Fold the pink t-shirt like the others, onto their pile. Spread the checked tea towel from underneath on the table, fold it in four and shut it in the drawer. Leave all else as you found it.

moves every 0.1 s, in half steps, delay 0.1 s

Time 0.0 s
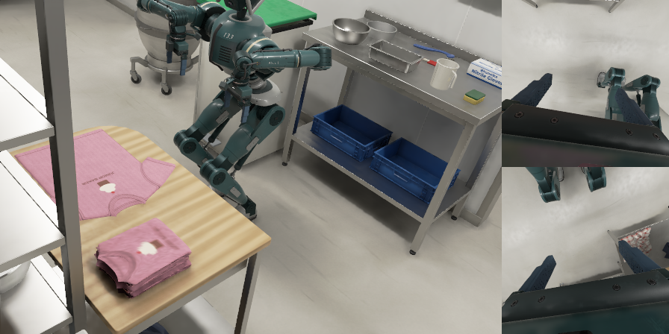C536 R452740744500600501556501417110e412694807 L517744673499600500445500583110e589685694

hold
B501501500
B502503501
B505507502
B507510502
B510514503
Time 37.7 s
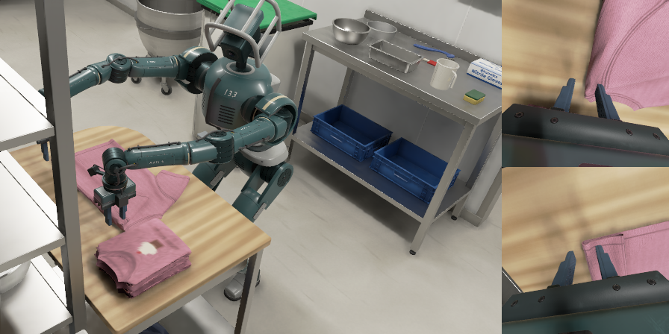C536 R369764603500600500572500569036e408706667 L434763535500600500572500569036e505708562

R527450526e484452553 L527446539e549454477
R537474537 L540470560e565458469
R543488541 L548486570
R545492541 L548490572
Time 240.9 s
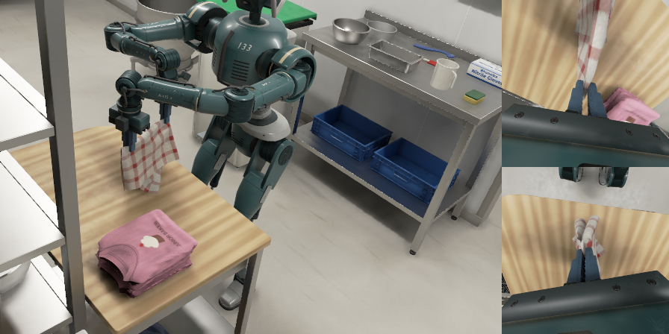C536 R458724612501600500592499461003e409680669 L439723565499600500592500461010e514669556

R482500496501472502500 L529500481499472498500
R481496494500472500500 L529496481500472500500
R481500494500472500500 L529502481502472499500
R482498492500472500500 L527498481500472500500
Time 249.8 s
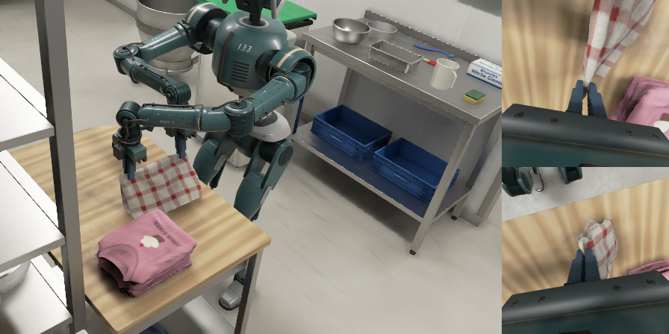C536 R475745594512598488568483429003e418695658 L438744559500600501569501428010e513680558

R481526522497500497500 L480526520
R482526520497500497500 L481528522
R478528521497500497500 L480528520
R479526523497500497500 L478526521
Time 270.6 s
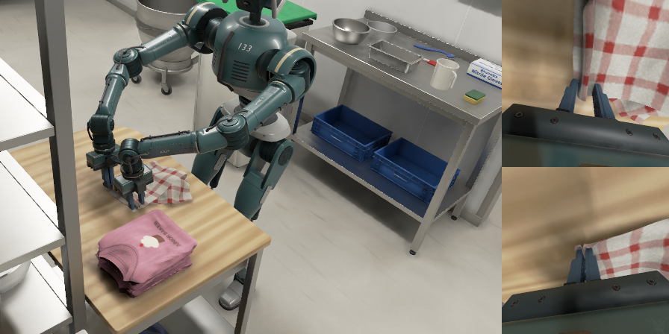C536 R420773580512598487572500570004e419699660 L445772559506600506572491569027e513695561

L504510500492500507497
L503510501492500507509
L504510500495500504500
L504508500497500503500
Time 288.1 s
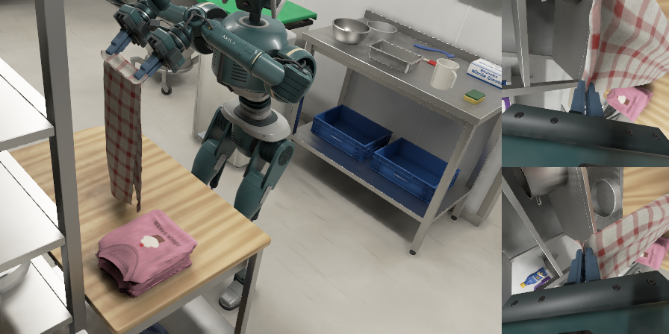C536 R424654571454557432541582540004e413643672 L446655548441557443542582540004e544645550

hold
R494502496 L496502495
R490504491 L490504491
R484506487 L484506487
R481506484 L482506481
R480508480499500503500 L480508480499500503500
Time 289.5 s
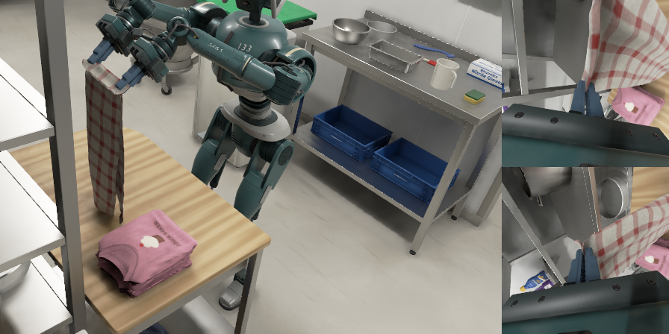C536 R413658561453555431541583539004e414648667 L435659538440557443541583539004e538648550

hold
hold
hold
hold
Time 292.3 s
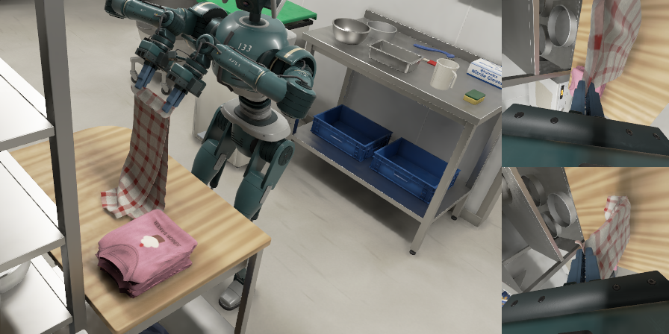C536 R442687589468577445556562554004e409654674 L465688566455578457557562554004e550654546

R526534522507500491500 L526534522508500493500
R524536523507500491500 L526534524507500491500
R524536523508500493500 L526534524507500491500
R524536523510500492500 L524536523509500490500
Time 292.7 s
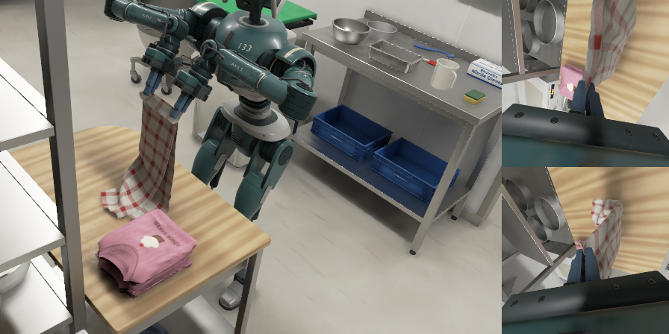C536 R448694594473582449560556557004e408657674 L470695571460583461560556557004e551656545

R523536521509500490500 L523538521509498490500
R523538521509500490500 L523538521509500490500
R523538521509500490500 L523538521509500490500
R523540521509500490500 L523538521509500490500
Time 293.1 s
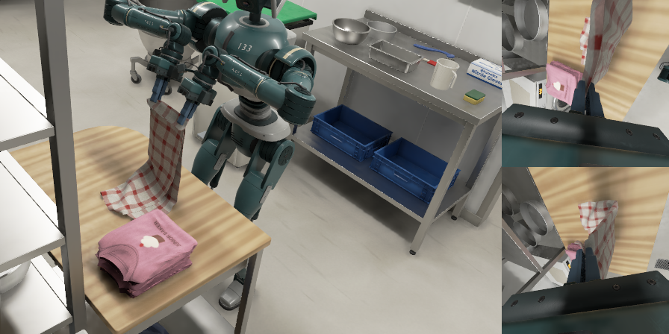C536 R452702599478586455563548561004e408660673 L475703576465588467563548561004e551659545

R522540519509500490500 L523540521509500490500
R520540520509500490500 L520540520509500490500
R520538520509500490500 L520538520509500490500
R520540520509500490500 L520538520509500490500
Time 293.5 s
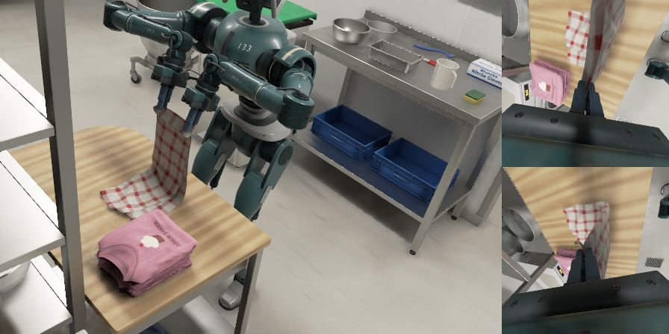C536 R457710604484591461566539564004e407665672 L479712580472592472566540564004e550663544

R520540518510500492500 L520540520509500490500
R520542518509500490500 L520542520509500490500
R520540518509500490500 L520540518509500490500
R517540517509500490500e498518501 L520540518511500489500e500512500
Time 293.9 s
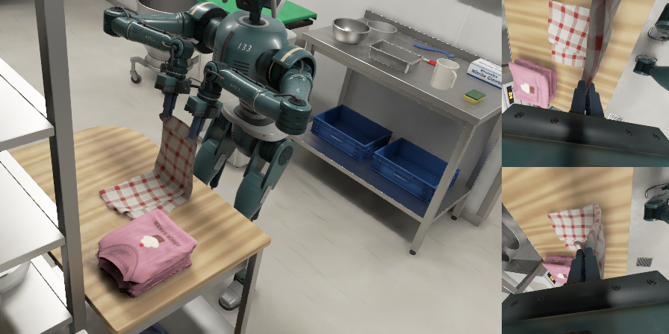C536 R462719608491594467569530566004e407670672 L484720585478595479569531566004e550667544

R517540517509500490500 L519540516511500489500e500514500
R514534514507500491500 L515532511508500493500
R511524511506500493500 L510522509506500493500
R506512504 L505512507
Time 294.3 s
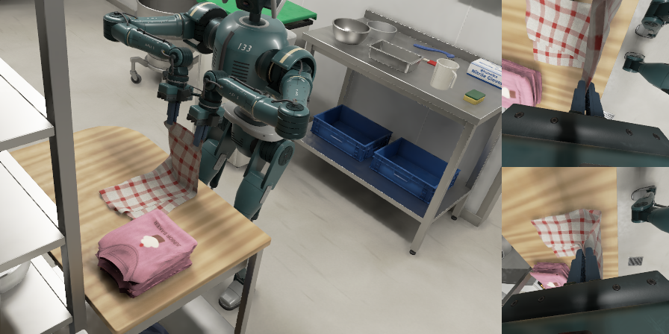C536 R465726611497596473571522567004e407674672 L487728588484598485570522568004e550670543

R503504501
hold
hold
hold
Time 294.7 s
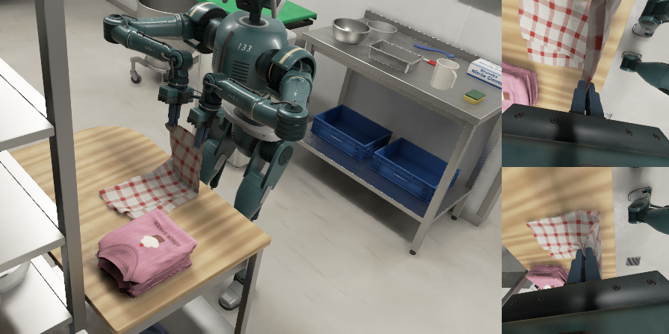C536 R465727611497596473571521568004e407674672 L487729588485598486571521568004e549670543

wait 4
R494506496 L496508495
R489516489502500499500 L489518489502500499500
R483528483503500497500 L483528483503500497500
R477534479503500497500 L479534478503500497500
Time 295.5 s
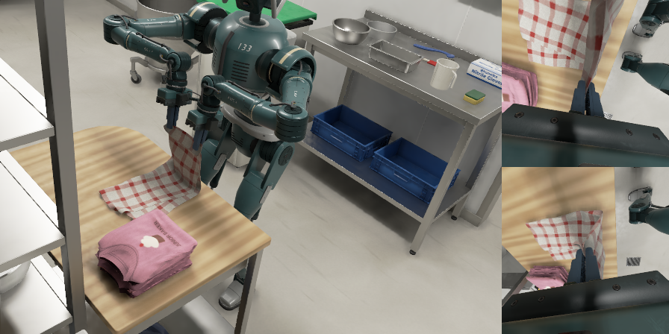C536 R463731609498597474571519568004e407676672 L485732586486598487571519568004e549672543

R474538478503500497500 L476538477503500497500
R476538477505500496500 L474538478505500496500
R477538479505500496500 L477538479505500496500
R476538477502500495500 L477538479503500497500
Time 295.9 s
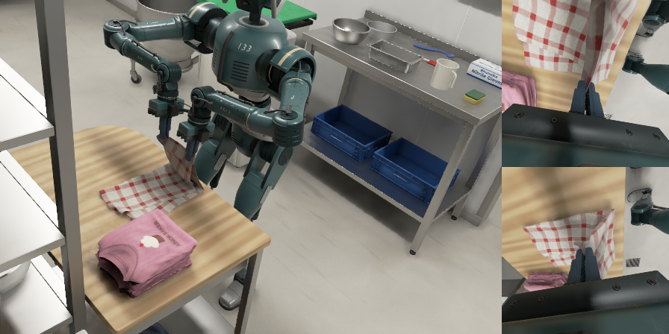C536 R458739604501597478571515568004e407681672 L480740581489599490571515568004e548676544

R474538478502500495500 L477538479503500497500
R474538478503500497500 L477538479503500497500
R477540479503500497500 L479538478503500497500
R479540478503500497500 L480538480503500497500
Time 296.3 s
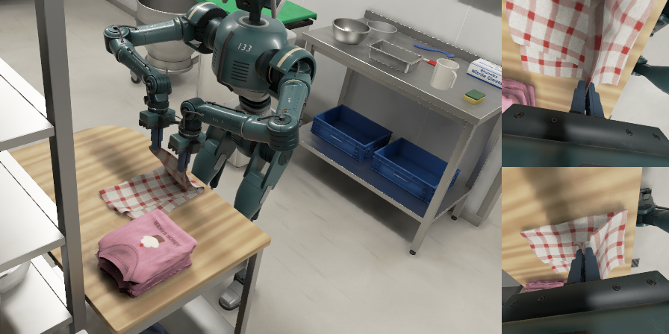C536 R453747600504598480572511569004e408685672 L476748577492599492572512569004e545680544

R478540481503500497500 L478538482505500496500
R478540481503500497500 L480538482505500496500e482508504
R478540481503500497500 L480538482503500497500e482508504
R479538478503500497500 L480536480503500497500e481518507
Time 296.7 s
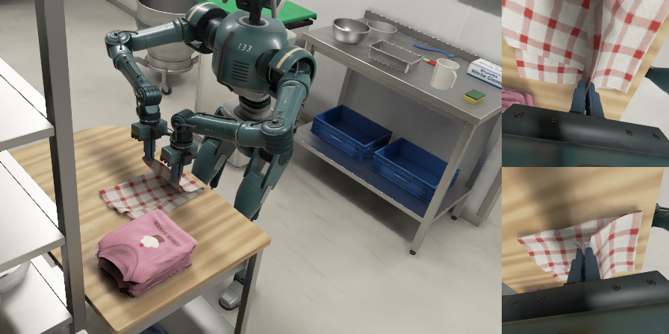C536 R449756595507598482572508569004e409690670 L471756573495600495572508569004e541683545

R483532483503500497500 L484530485e485516506
R487524488 L489520489502500499500e489508504
L496510495e494504502
R497504499500502500500 Le498502501
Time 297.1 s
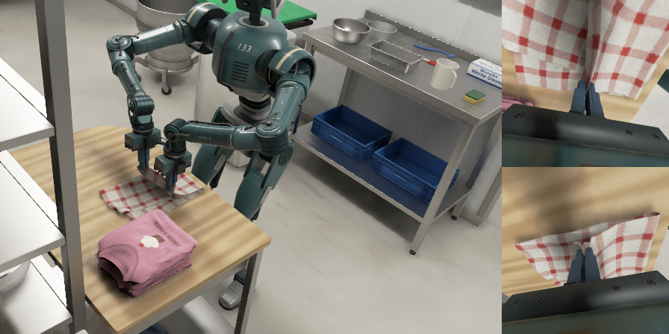C536 R446761593508598484572506569004e411692669 L469761570496600496572506569004e539685546

hold
R500500500
hold
R500498500500500500504 L500500500499500498510
L497500499501500497504
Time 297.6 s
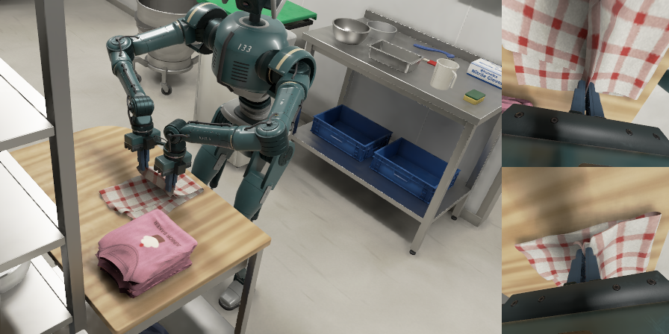C536 R446761593508598484572505569005e411692669 L469761570496600496572506569006e539685546

R497500497502500499513 L497500497502500499512
R494500496 L496500495
R495498493501500497516 L496500495500500500521
R495498493 L494498496
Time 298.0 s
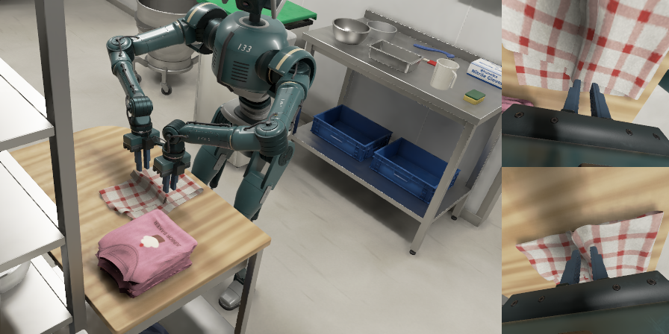C536 R445761592509598485572504569027e411692668 L468761569497600497572505569027e538685546

R494500496500500500509 L494498496501500497509
R497500497500498500500 L494498496
R497500497 L495500498
hold
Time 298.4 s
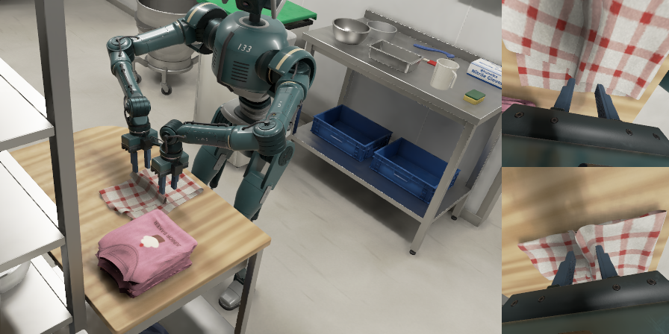C536 R444761591509598485572504569036e411692668 L467761569498600497572503569036e537685547

hold
R496486495502498499500 L502486495502500499503
R490470491503492501503e500476489 L507470489504500499508
R480454482503482503500 L514454480503500497500
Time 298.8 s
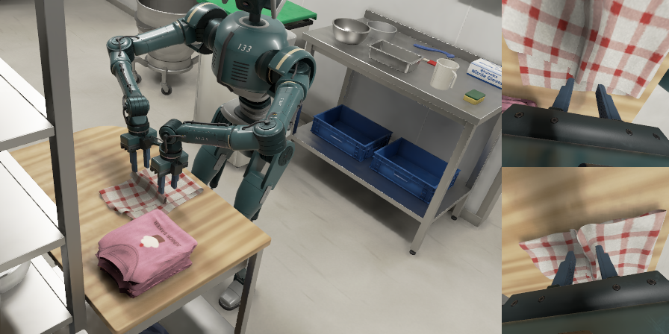C536 R443758590510599486570503571039e411690667 L467758568498600499572502569044e538684546

R474454476506474504500 L523450476503500497503
R472470470504468505500 L526458473
R476490471503462507500 L529470474
R481500471500462511500 L529482476
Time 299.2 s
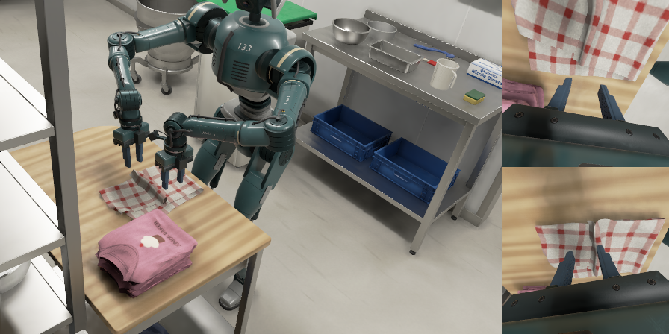C536 R438752584509599491552503585039e414686661 L473749562499600500572500569047e545680544

R485504471496464512500 L528488477499500498503
R488506473494464513500 L526492479
R488506474495464515500 L525492482
R490506474495464515500 L526492484
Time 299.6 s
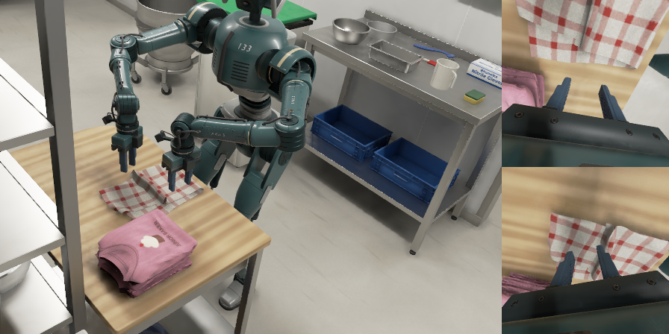C536 R435752578502599490527509596039e417686657 L478747558500600500572500569050e551679543

R490508474495466515500 L524494485
R489508472496466517500 L522496485
R491508471496466517500e516492479 L520496486
R493508471496466517500 L521496488
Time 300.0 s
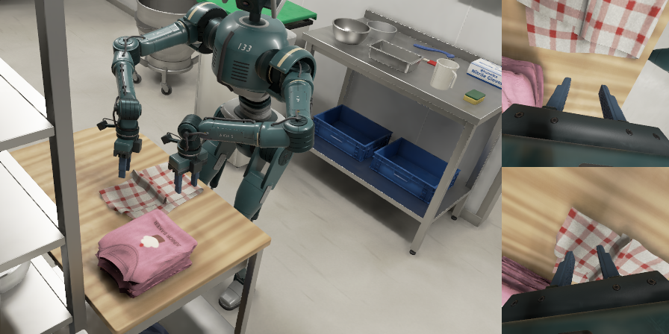C536 R433754573494599486501514599039e420685653 L483746555500600500572500569050e557678543

R496510472496466518500 L519496489
R496512472497466520500 L517498489
R497512469497468520500 L516496492
R498514467499468520500 L516498492
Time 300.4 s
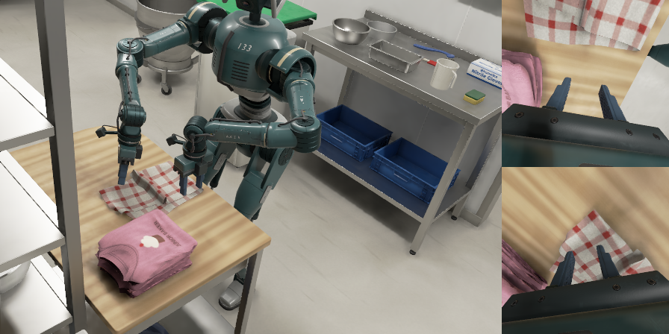C536 R432756566485597481474515595039e424685648 L487745553500600500572500569050e561677543

R500514466499468520500 L516498492
R499516464499468520500 L514500491
R499520462499468520500 L511498489
R498526456499468520500 L511500489
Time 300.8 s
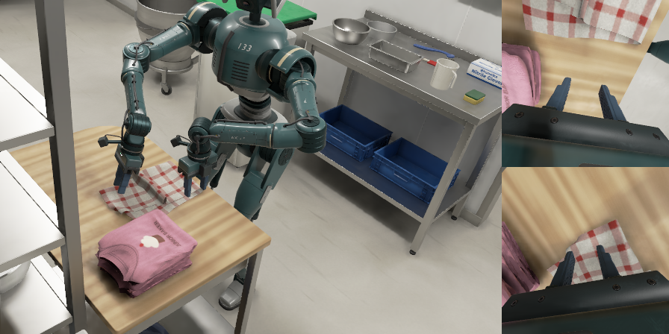C536 R432760559476594476450510586039e431687643 L490745551500600500572500569050e564677543

R501528452500468522500 L511500489
R501526457501474519500 L508500493
R503522467500482513500 L504500494
R500514483500492506500
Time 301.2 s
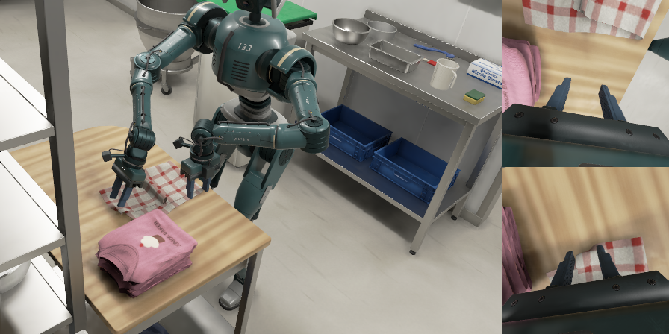C536 R432765550470591471434502575039e441692637 L492745549500600500572500569050e566677544

hold
hold
R500500500500500500500
hold
hold
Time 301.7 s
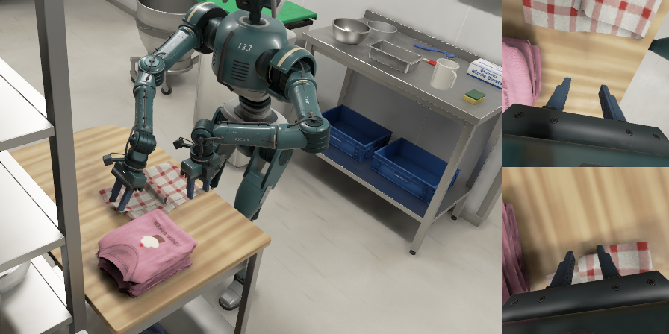C536 R432766549469591471433501574039e443692636 L492745549500600500572500569050e566677544

R499502503
R498506507
R497512510
R497514510
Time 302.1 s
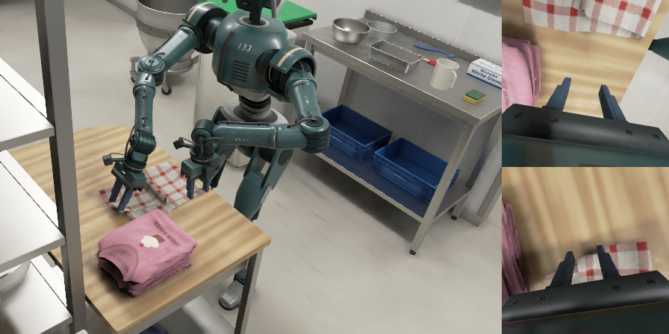C536 R432767550469591471433501574039e441693637 L492745549500600500572500569050e566677544

R498516507
R500520504
R501520502
R500520500
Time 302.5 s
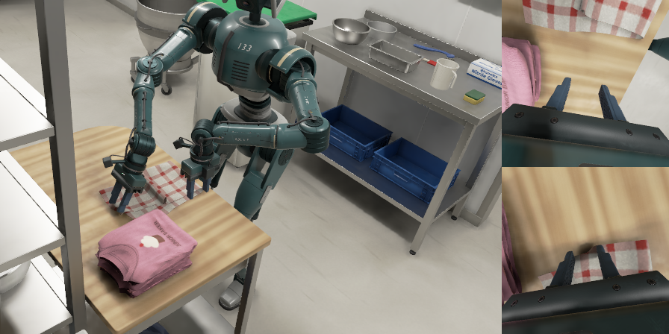C536 R432771551470591471433501574039e442695638 L492745549500600500572500569050e566677544

R500516500500500500497
R500512500
hold
hold
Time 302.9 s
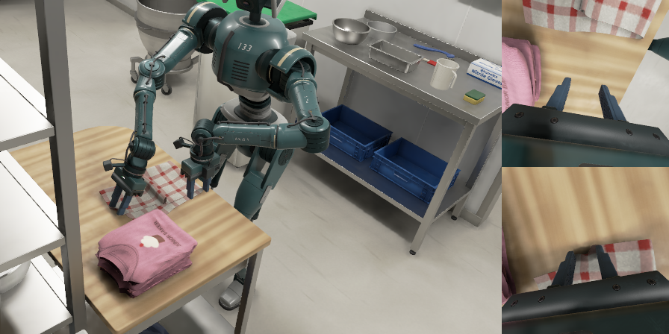C536 R432773551469591471433501574036e443696637 L492745549500600500572500569050e566677544

hold
hold
R500508500500500500496
hold
hold
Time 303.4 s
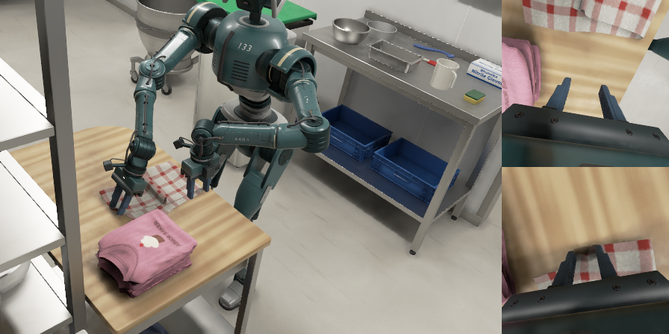C536 R432773551469590471433501574033e443696637 L492745549500600500572500569050e566677544

hold
R501508502499500498494
hold
hold
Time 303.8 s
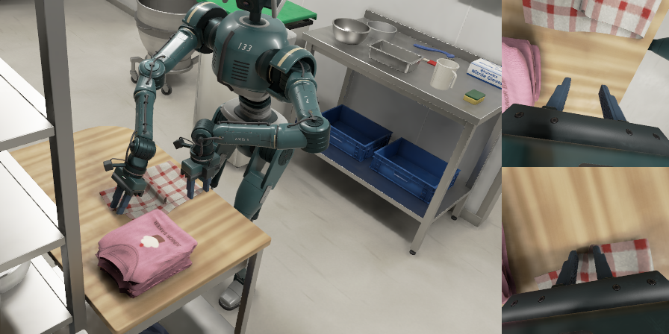C536 R432773551469590470433502574027e442696638 L492745549500600500572500569050e566677544

R501510502502500499500
R501510502502500499494
hold
hold
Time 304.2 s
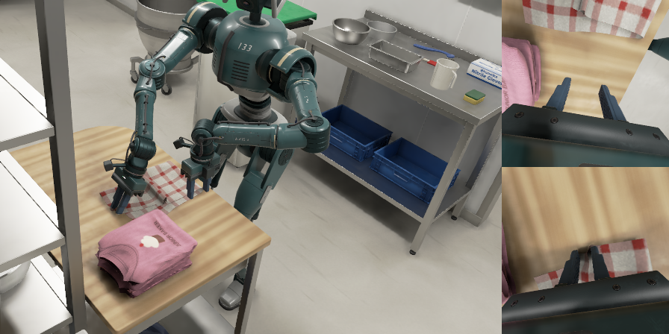C536 R432773551469590470433501574021e443696637 L492745549500600500572500569050e566677544

hold
R499508503501500497494
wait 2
L500500500
R499510503500502500494
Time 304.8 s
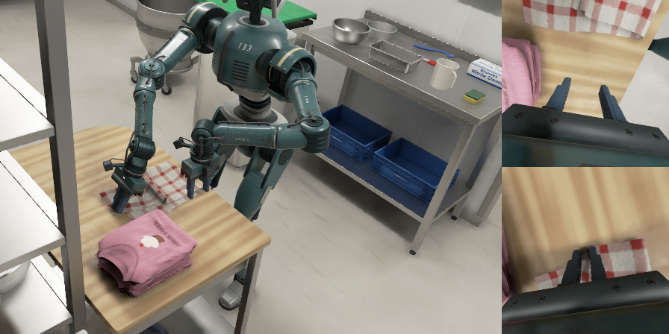C536 R432773551470591470433502574016e442696638 L492745549500600500572500569050e566677544

hold
R499510503502500499500
hold
R500510500502500499496
